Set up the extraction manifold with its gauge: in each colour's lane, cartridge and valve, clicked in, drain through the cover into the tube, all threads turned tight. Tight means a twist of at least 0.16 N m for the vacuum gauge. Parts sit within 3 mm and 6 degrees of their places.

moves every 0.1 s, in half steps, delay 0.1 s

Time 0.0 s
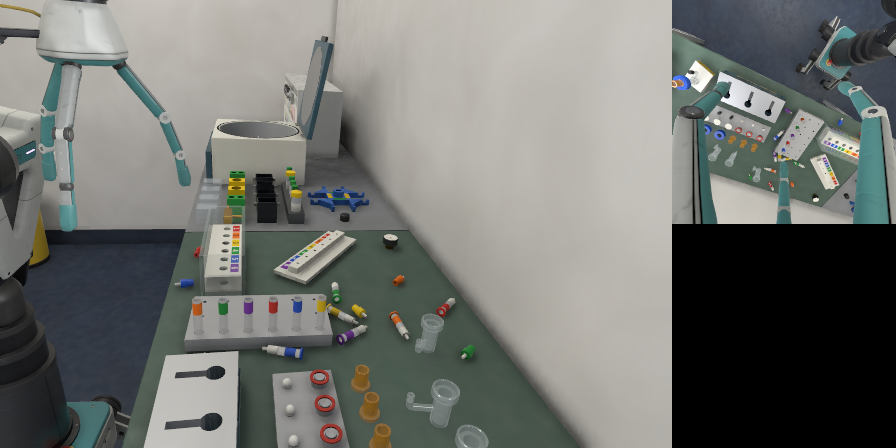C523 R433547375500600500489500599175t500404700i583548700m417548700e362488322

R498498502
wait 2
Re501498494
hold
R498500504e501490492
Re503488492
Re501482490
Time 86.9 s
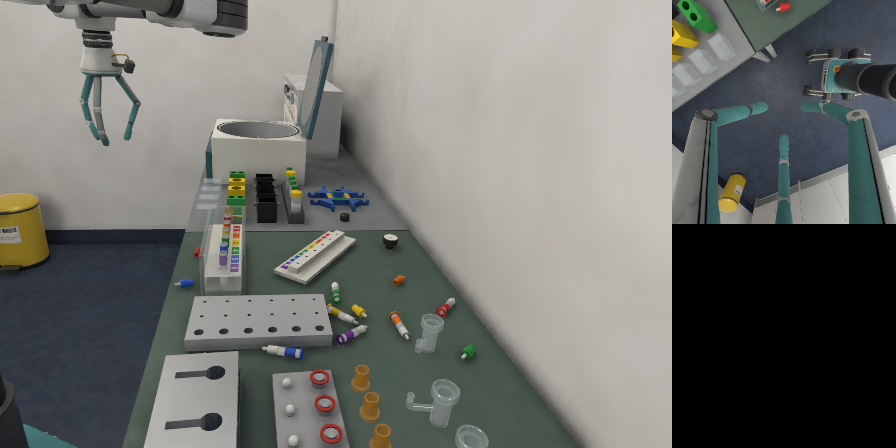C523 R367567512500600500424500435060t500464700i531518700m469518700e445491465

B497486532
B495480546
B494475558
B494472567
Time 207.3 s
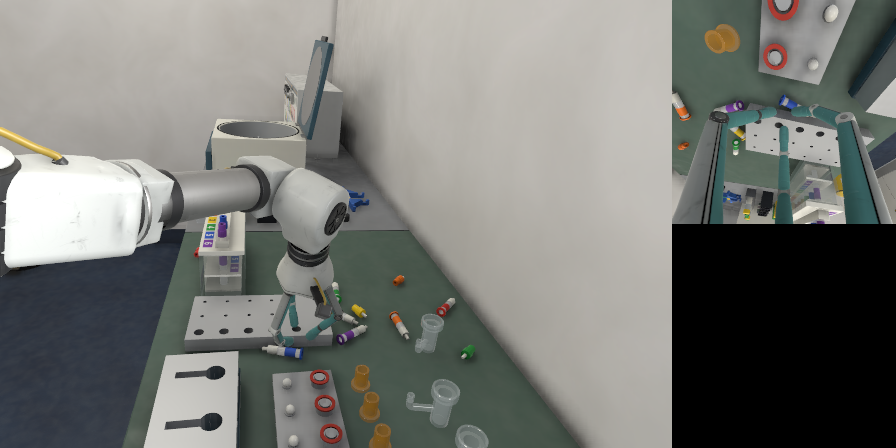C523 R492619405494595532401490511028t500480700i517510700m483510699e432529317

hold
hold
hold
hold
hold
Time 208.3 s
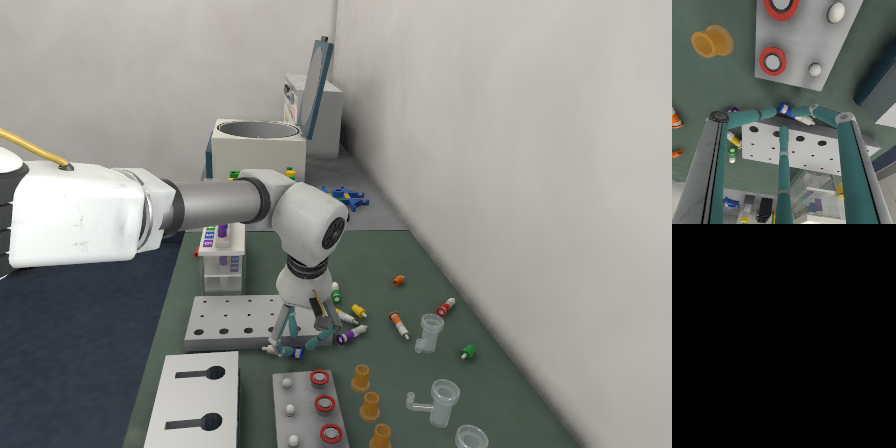C523 R492625405495595531401491511028t500480700i517510700m483510699e430531320

hold
hold
Rm498501501
Rt500506500i495497500m503498501
Rt500511500i491495500m508495501
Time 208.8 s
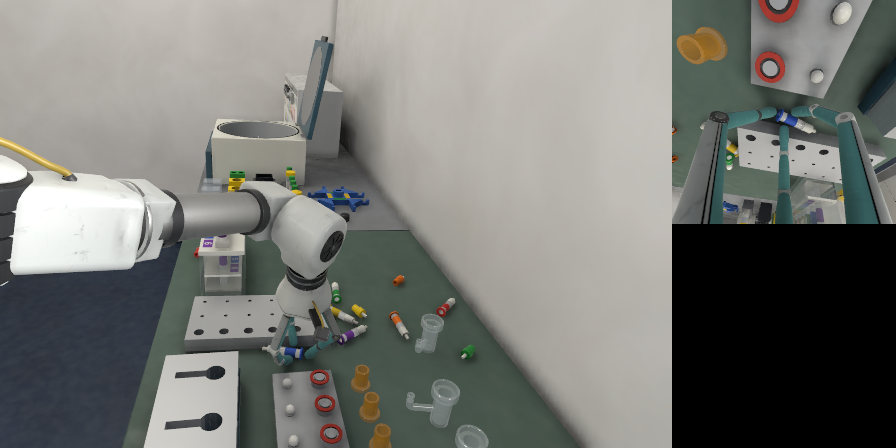C523 R492629405495595531401491511027t500480700i517510699m484510699e430533321

Rt500504499i495497499m505497499
Rt500509497i489494496m512493495
Rt500513495i483491493m517490492
Ri483491493m517491493
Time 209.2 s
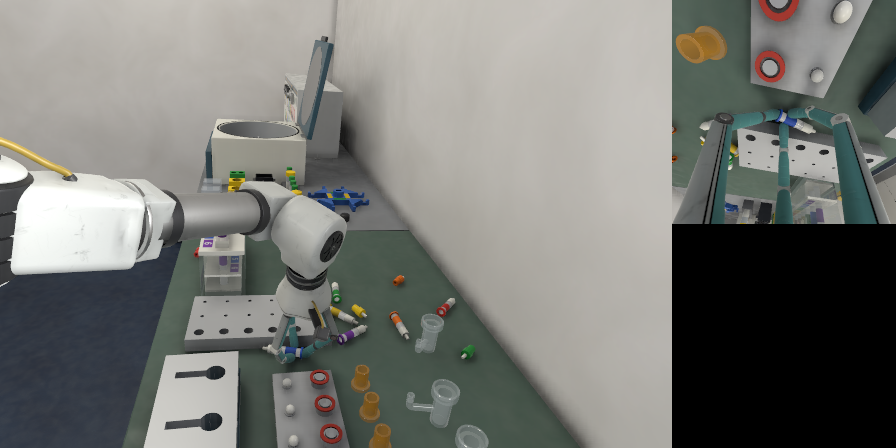C523 R492629405495595531401491511014t500487699i512506699m488506699e430533321

Rt500508497i486492494m515493494
Rt500505498i488494495m512495495
Ri488494496
Ri488495496m513495496
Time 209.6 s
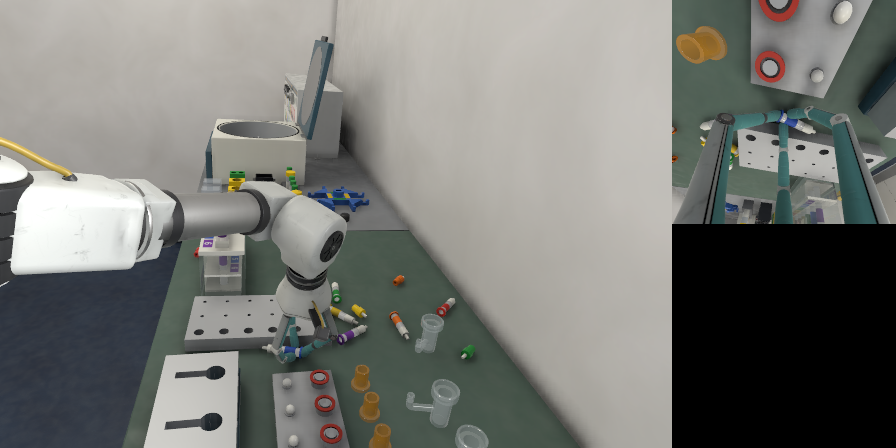C523 R492629405495595531401491511011t500490698i511506699m489506699e430533321

hold
hold
R494474497
R494450497
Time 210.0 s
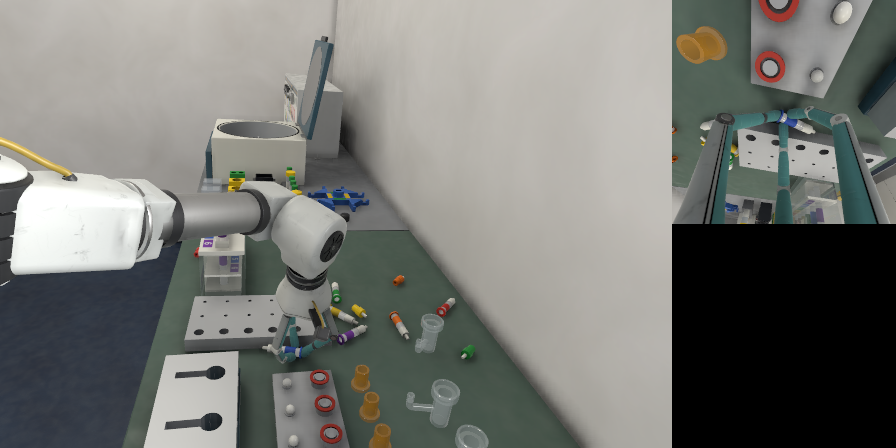C523 R492629405495595531401491511011t500490698i511506699m488506699e430533321

R496416498
R494392497
R488370505503498494500
R476360516505494486500
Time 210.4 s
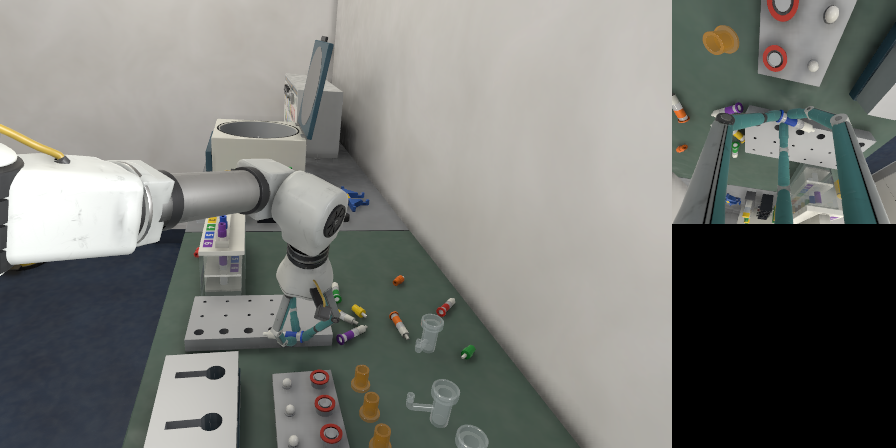C523 R492618405495595531401491511011t500490698i511506699m489506699e432528316

R459362532511490473500
R441374551516486459500i486494495m514495495
R423398571519482444500t500507498i485493494m516494494
R408420586518480433500t500509497i483493493m518493493
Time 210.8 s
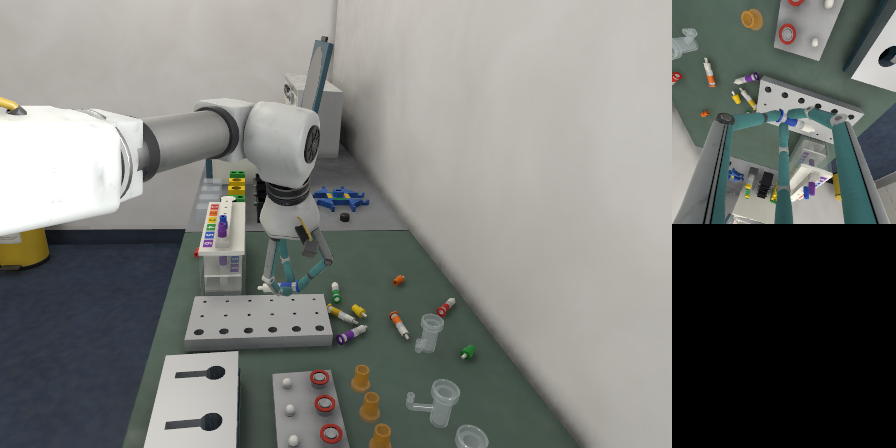C523 R488595410507593536400505506011t500490698i511506699m489506699e435519304

R397440599517478425500i482492493
R390450604515480421500e495526530
R390456608512480417500m518492493e490540565
R392456609508484414500
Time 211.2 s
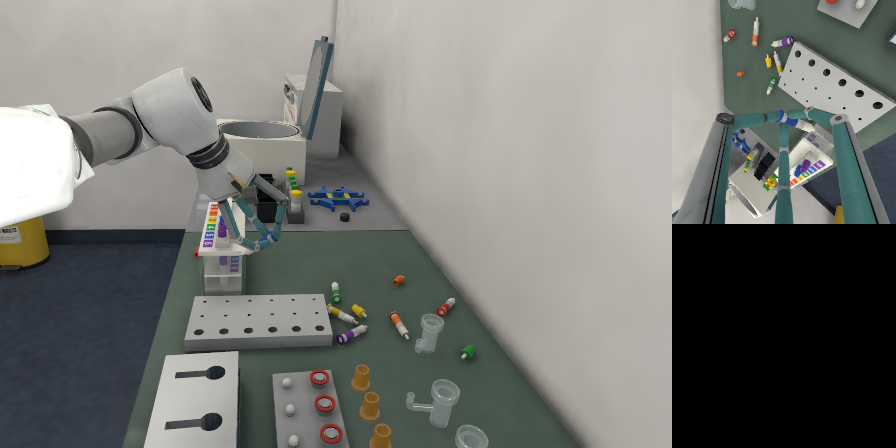C523 R474582427539579546411546497010t500490698i511506699m489506699e435520302

R393458611504488412500
R398458609502494412500
R405462600497498417500
R416468589497502425500
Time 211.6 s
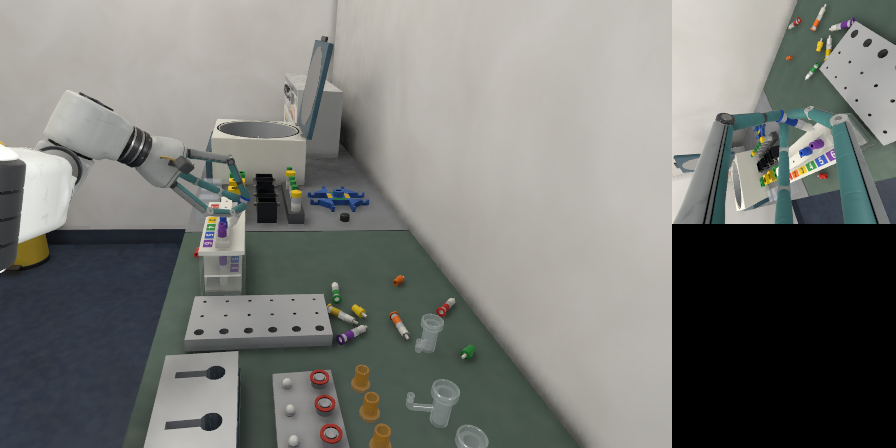C523 R458573446569550553445583493010t500490698i511506699m489506699e430530320

R433486570495504441500
R451506552496504455500
R471524530498502474500t500504499i487496495m513496495
R485534513499500486500
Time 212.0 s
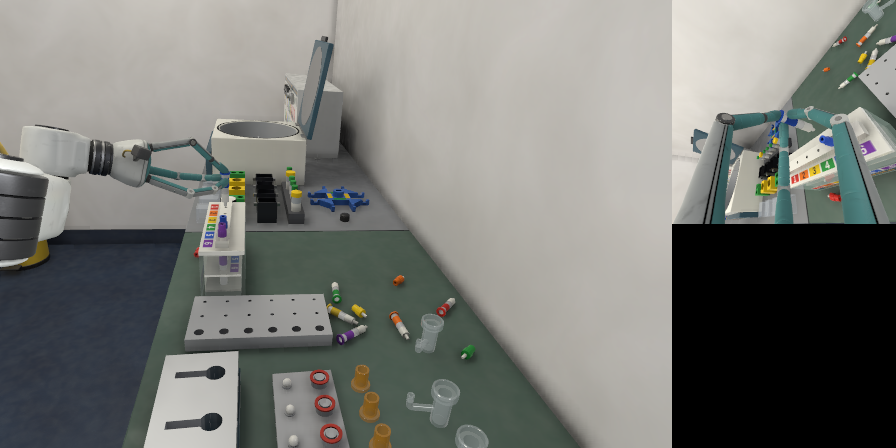C523 R447569459583524551477597491010t500490698i511506699m489506699e420540340

R494528501m514496495
hold
hold
hold
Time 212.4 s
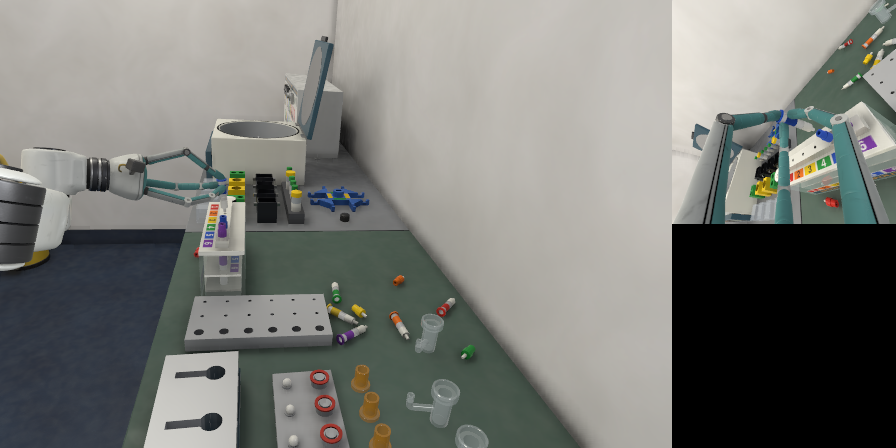C523 R445574462585517550486598490011t500490698i511506699m489506699e416543343

hold
hold
R498496498
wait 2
R498496496499502506500
R498494496499502514500
R498494496
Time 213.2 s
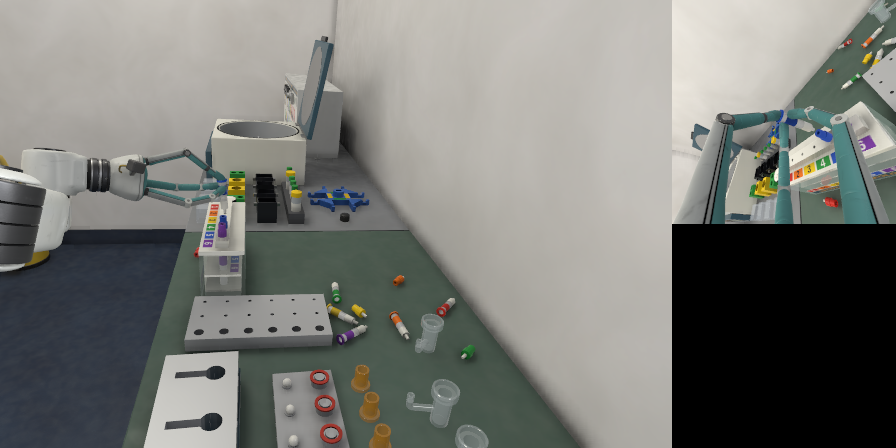C523 R445574462585518550485598490011t500490698i511506699m489506699e417543343

Rt500504499i485496495
hold
hold
hold
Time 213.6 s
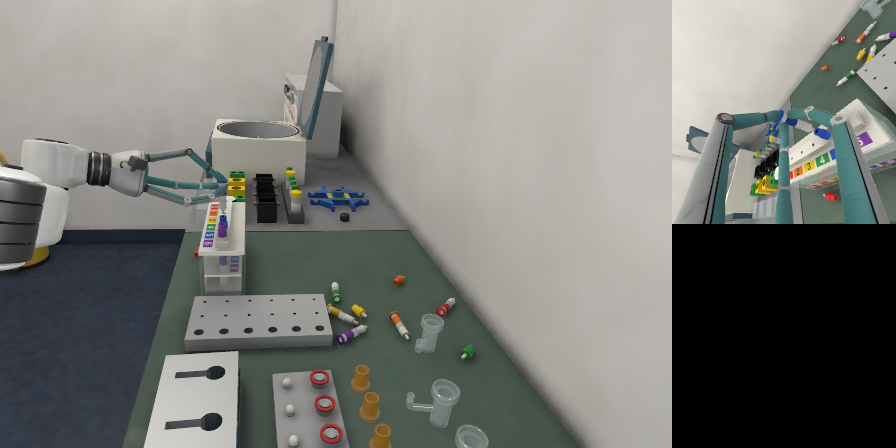C523 R445574462584523550479597490011t500490698i511507699m489506699e417542343

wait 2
R498504498
R496510498
R496516498
R496516500
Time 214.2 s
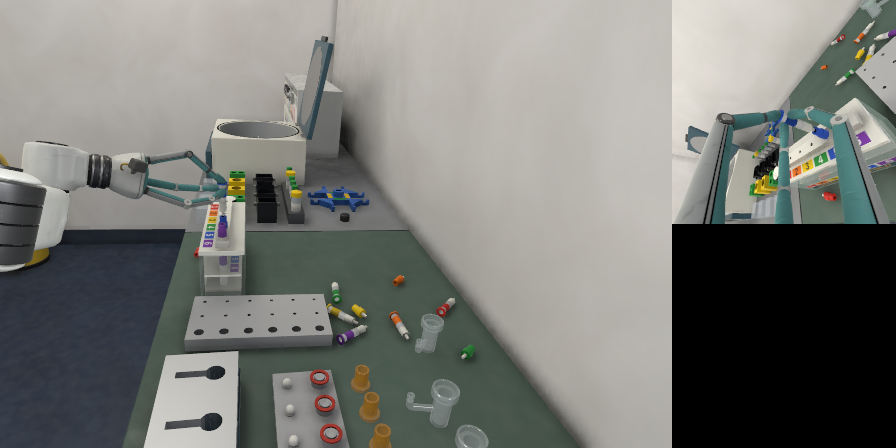C523 R445575461584523550479597490011t500490698i511507699m489506699e417543343

hold
Rt500506498i484495493m516496494
Rt500508498i482494493m517496494
R498504498498500502500t500510497i481494492m519495493
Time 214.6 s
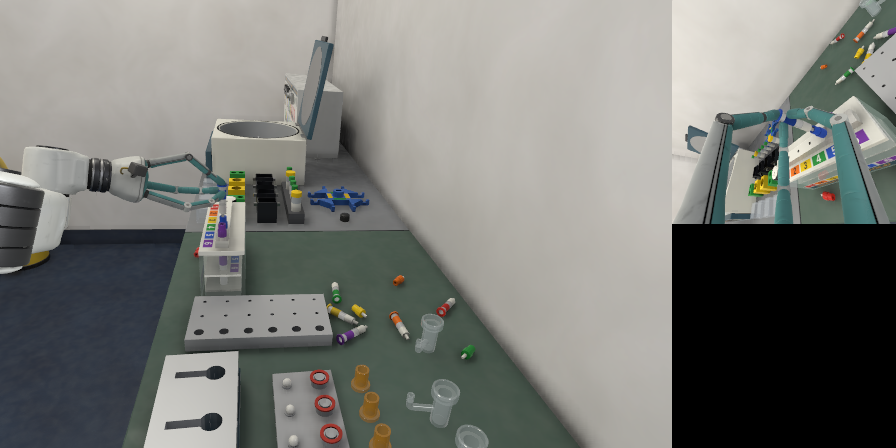C523 R445577462584522550480597490011t500488699i510505698m490505699e416544343

hold
Rm518495493
R498504498t500514495i478493492m521494492
R498512498t500523490i469488485m531488485
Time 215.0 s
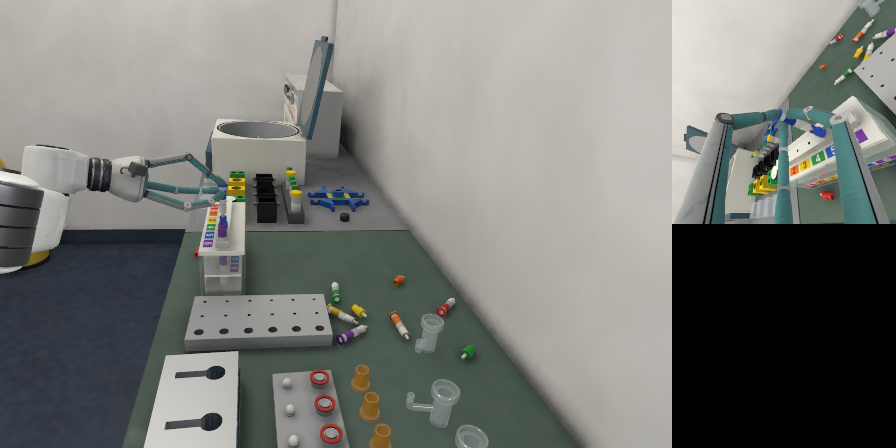C523 R445577462584523549479597489010t500488699i510505698m490505698e416544343

R498518498t500525489i466486483m533487483
R498526500
R498528500t500525489
R498528500
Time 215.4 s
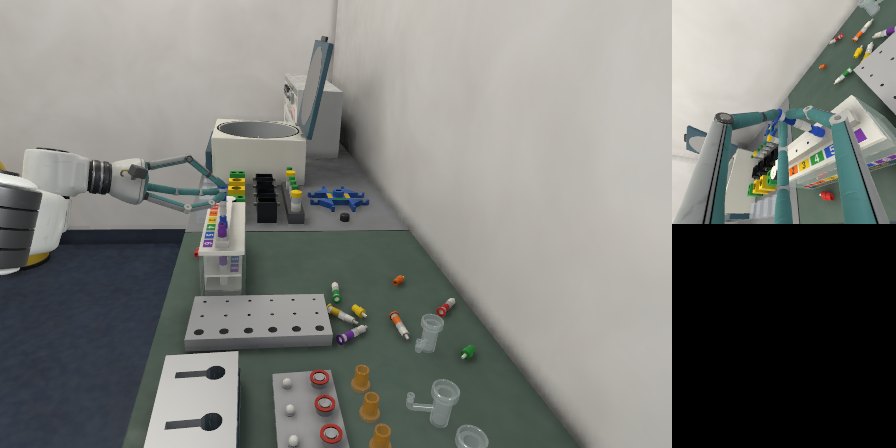C523 R445578462584523549480597490010t500487699i510503698m490503698e416544343

hold
hold
hold
Rt500530488i468486484m531486484
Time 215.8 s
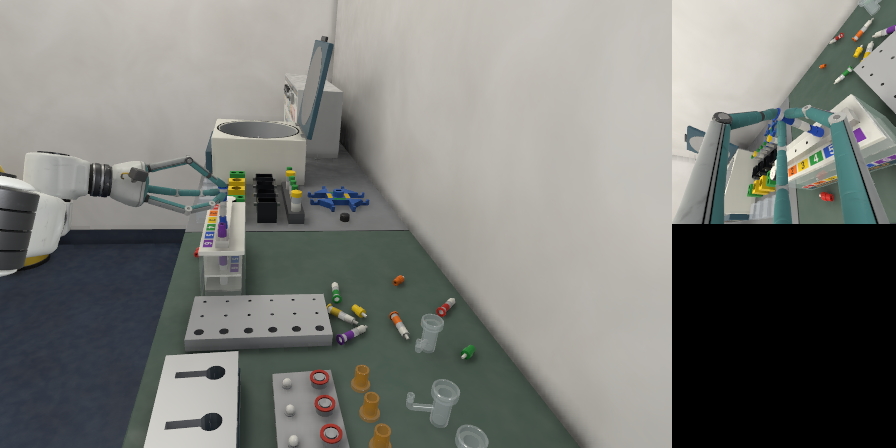C523 R445579462584522549480598491010t500485699i510501697m490501697e416545343

hold
hold
Ri469488485m531489485
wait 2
R496526498t500535484i463485480m537485480
R496532498t500537484i462484479m538485479
R496532498i461484478m539484478
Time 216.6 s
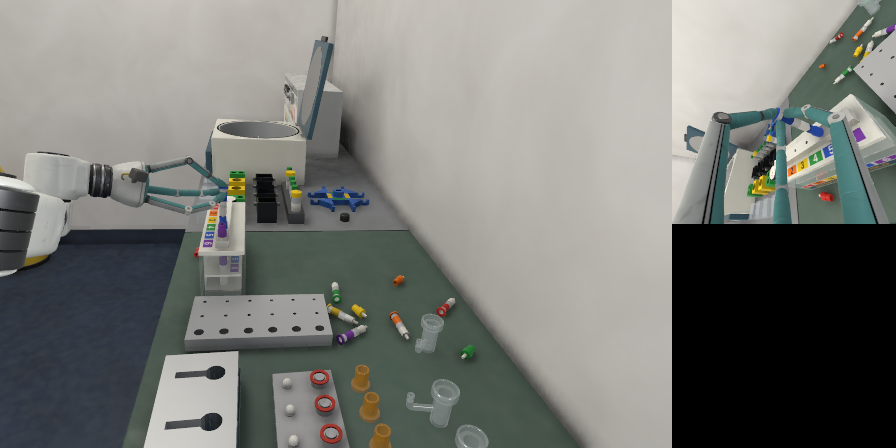C523 R445579462584522549480598490011t500484699i510500697m490500697e416545343

R498530498
Rt500538483
hold
hold
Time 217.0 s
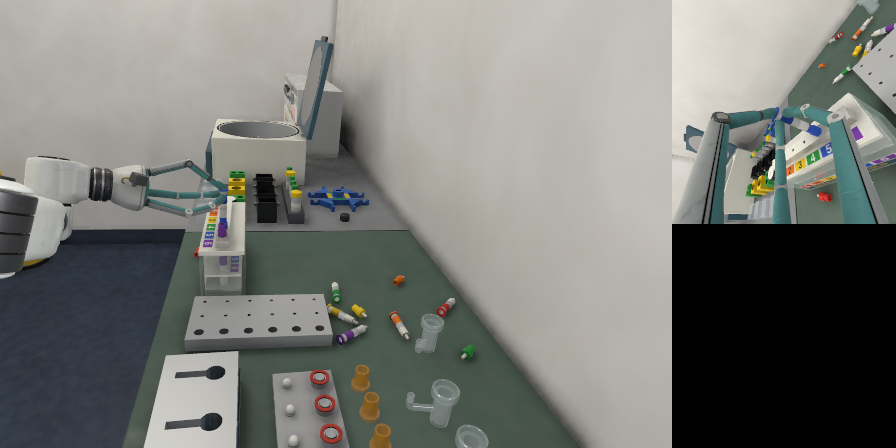C523 R445580462584522549480598491012t500483699i510498697m490498697e415546343

R494520497t500533487i467489484m532489484
R494520499t500529489i472491487m528492487
Rt500526491i476493490m524494490
R494520499t500524492i478493491m522493491
Rt500518494i485497494m515497494
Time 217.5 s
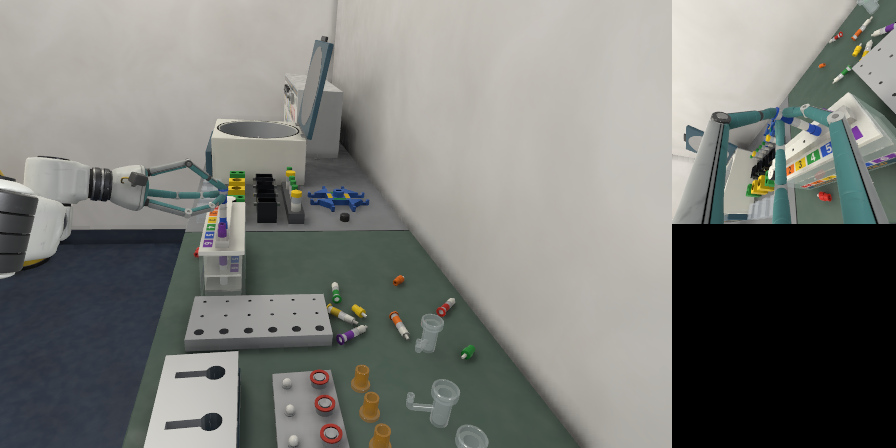C523 R445580462584522549480598491012t500483699i510498697m491498697e415546344

Rt500507498i497504500m502505500
R496520498t500499500i507510502m493510502
Ri508511503m491511503
Rt500503499i508511502m492510502
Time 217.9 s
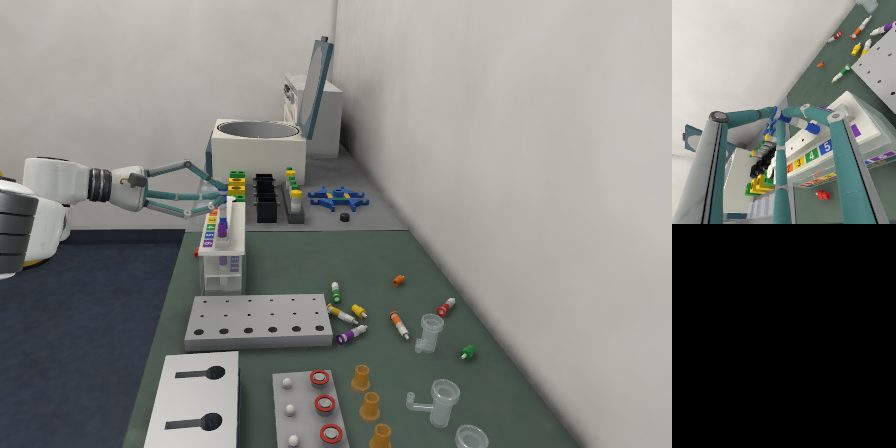C523 R444582462584522549480597490016t500478700i511501698m490502698e415546343

R500504498t500504499i504505501m495505501
R500494498t500504498i503503500e504490500
R500484498t500505498e506486501
R500474498t500506499i501500500
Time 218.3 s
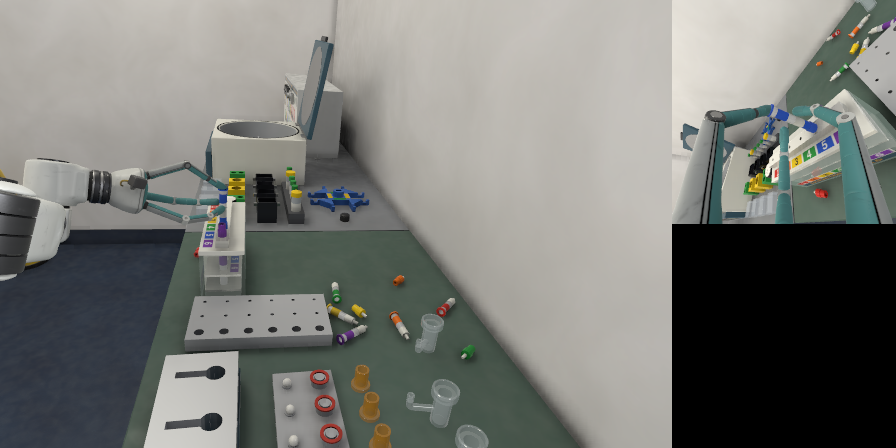C523 R444582462584523549479597489034t500474700i519511700m481511700e415546343

R498468498
R496472498t500502500
Rt500498500
hold
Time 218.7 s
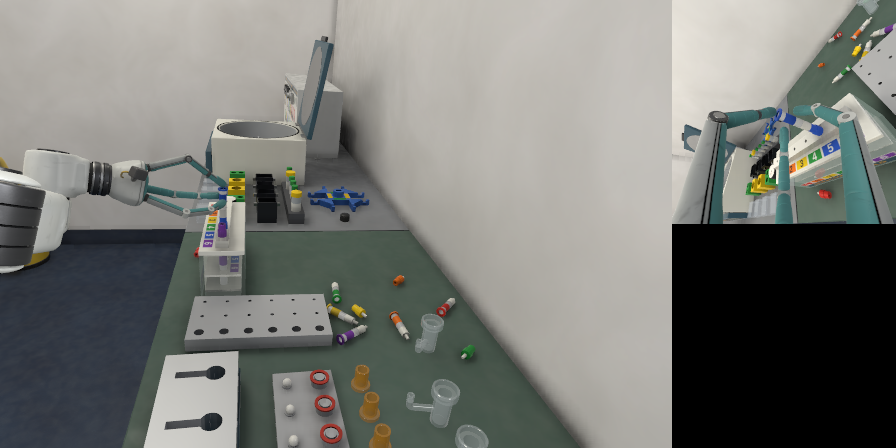C523 R444579462584524549479597489031t500480699i520512700m481511700e416543343

hold
hold
R483490490
R470482481
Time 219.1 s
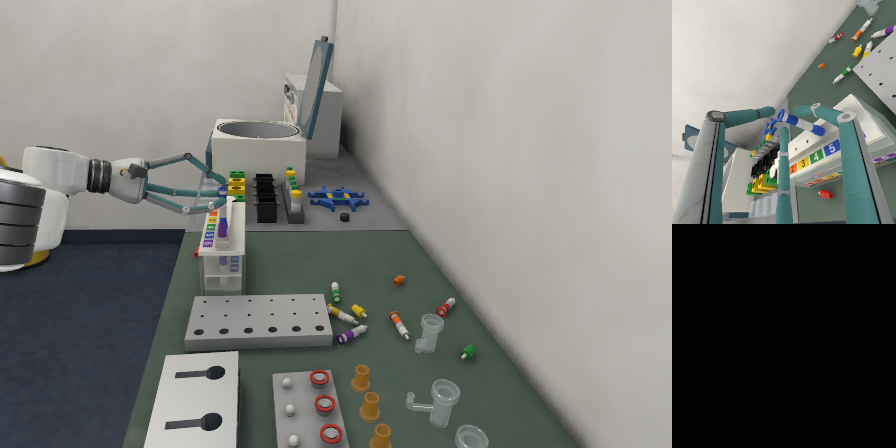C523 R444578462584524549479597489033t500478699i520511700m481511700e416543343

R460462476
R462444474t500499500i499499499m501499499
R470426481t500500501i499499500
R479420488
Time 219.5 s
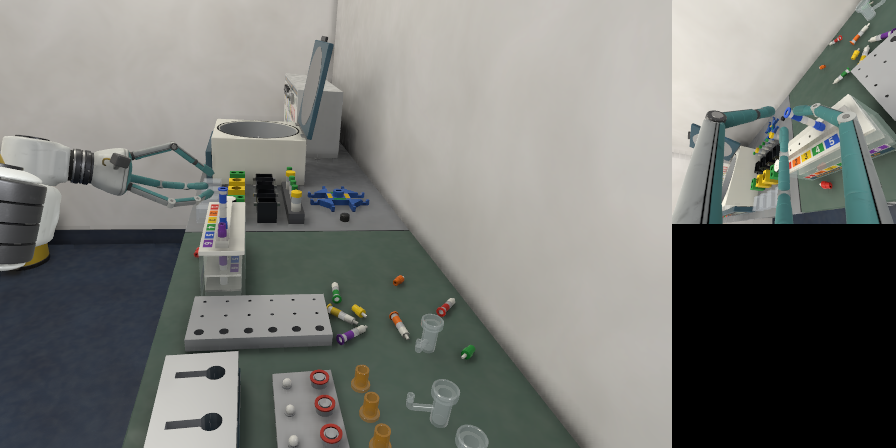C523 R438571458584524550479597489032t500477699i519511699m481511699e417542342

R488428495t500501500m499500500
R494442497
R498464498
hold
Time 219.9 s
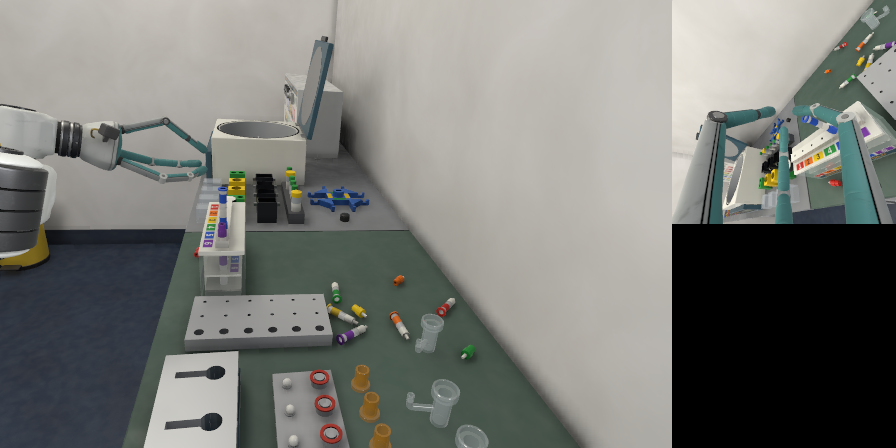C523 R437560457584524549479597489031t500478699i519511700m481510699e419538342

hold
hold
hold
B503495503
B507487508
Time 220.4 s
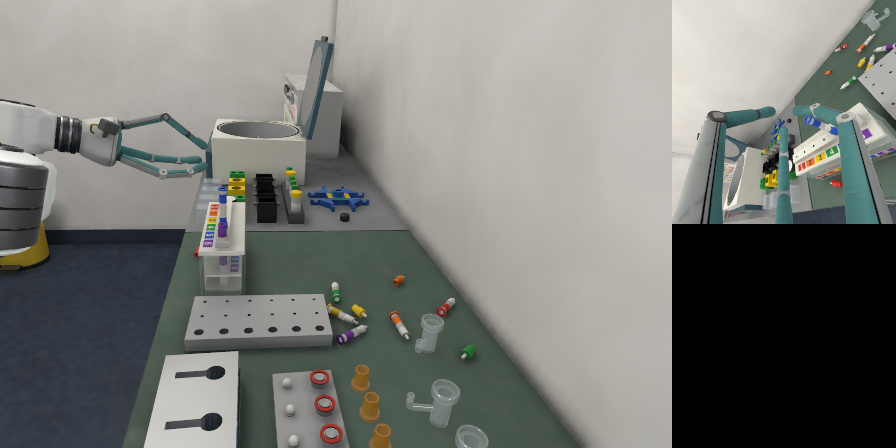C523 R437559457584524549479597489031t500478699i519511700m481510699e419538342

B512478514
B518469519
B523461523
B527454528
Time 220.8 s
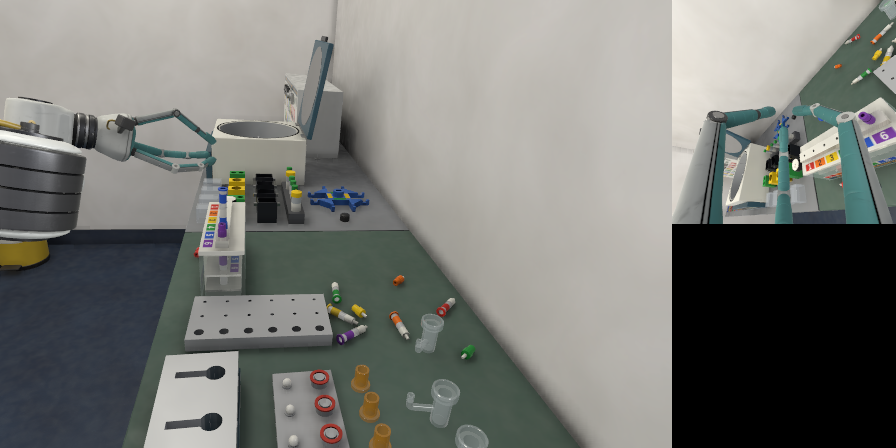C523 R440558468581523553480597488031t500478699i519511700m481510699e427538350

B530450532
B532446534
B534444536
B536442537
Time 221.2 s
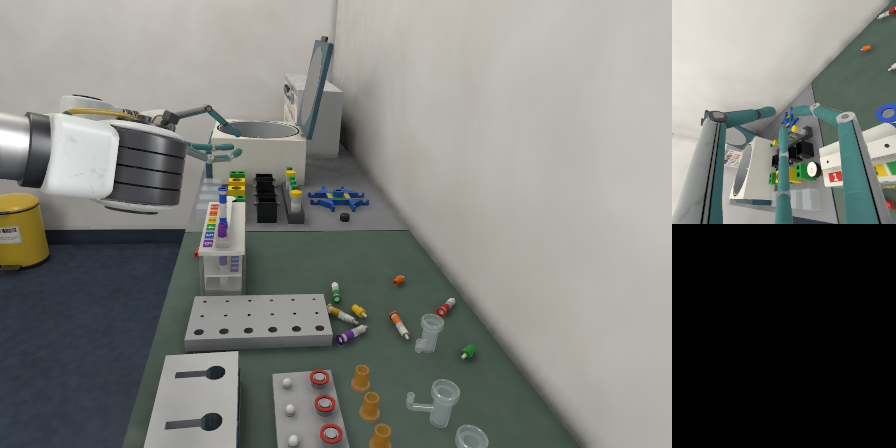C523 R448559491576524561481597486031t500478699i519511700m481510699e444538371

B536442537
B534443536
B532446534
B530450532
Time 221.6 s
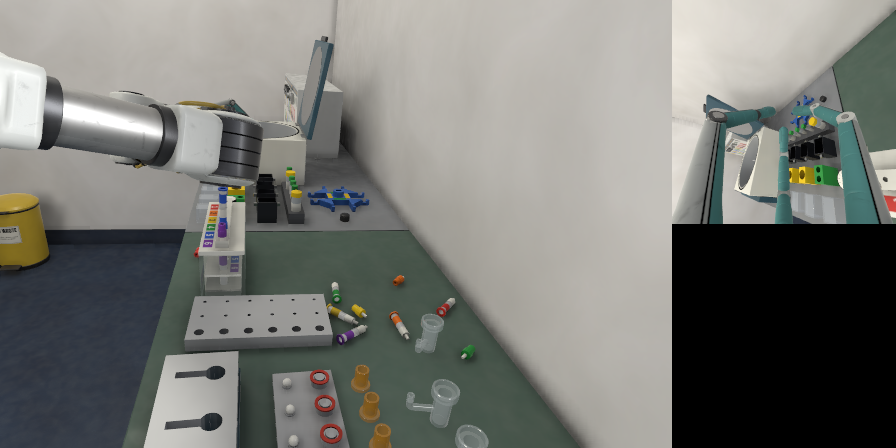C523 R452559519569524569482597484031t500478699i519511700m481510699e462538399

B527455528
B523462524
B518469519
B513478514
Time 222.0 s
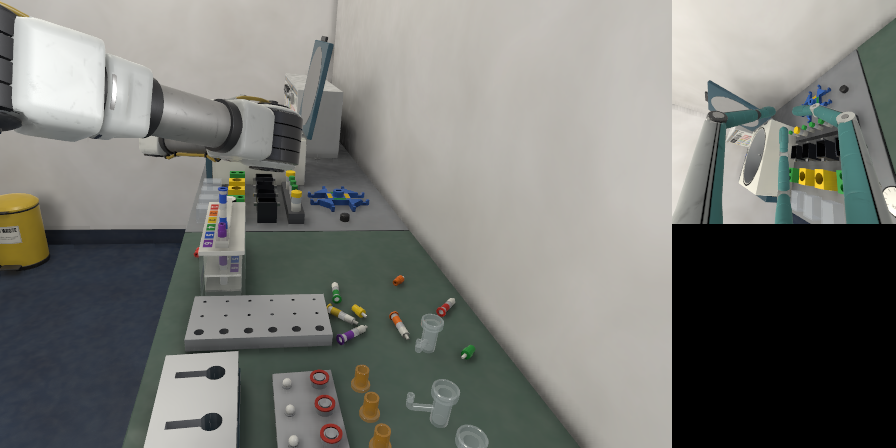C523 R454560539563524574483597483031t500478699i519511700m481510699e473538423

B507487509
hold
hold
hold
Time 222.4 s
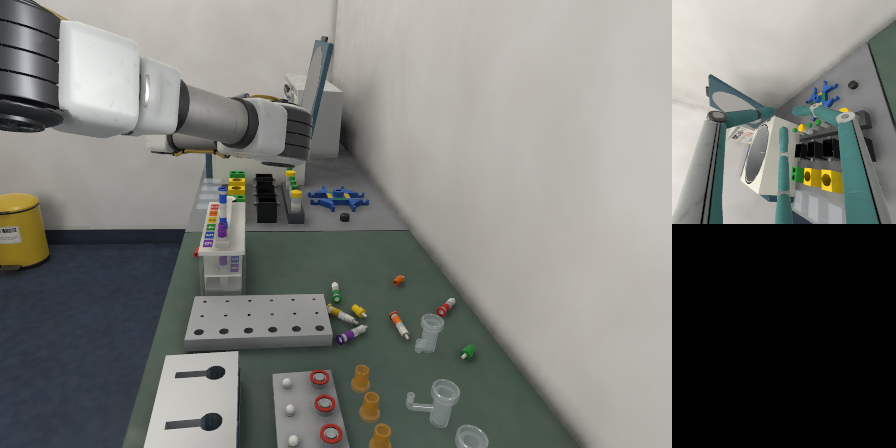C523 R453559545561524575484597482031t500478699i519511700m481510699e476538431

hold
hold
hold
hold
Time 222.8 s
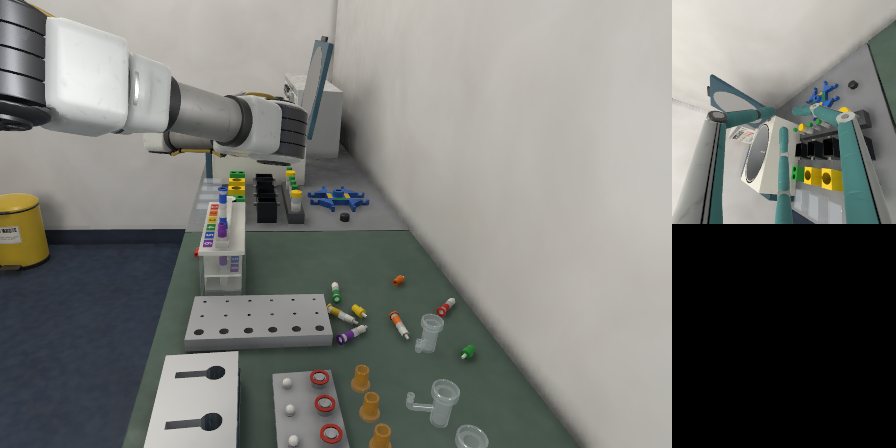C523 R453559544562524575484597482031t500478699i519511700m481510699e476538430

hold
hold
hold
R512502481505502512500t500504500i496498500m503499500
R529508465512506527500t500509500i491495500m507496500
